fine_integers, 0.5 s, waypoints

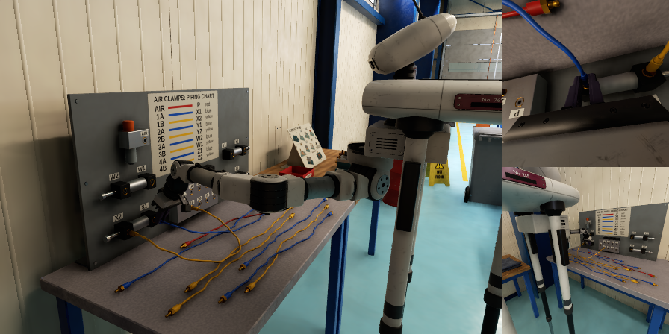R 890 214 964, 51 0 -86, 2 100 0, 13. Base. Camera 63 1070 1443, 46 -85 -24, -88 -48 1
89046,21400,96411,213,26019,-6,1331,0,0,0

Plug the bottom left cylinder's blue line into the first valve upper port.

88883,21456,96402,195,26051,1,2631,4,0,-2
